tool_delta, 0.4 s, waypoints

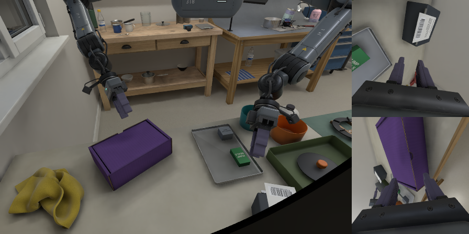R -191 413 574, 45 68 -57, -42 73 53, 60. L 226 410 371, -31 59 -74, -10 -80 -60, 30. Camera 533, -1 60 80, 100 1 0

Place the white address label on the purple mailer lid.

R500500500500500500500 L566492531487517503499
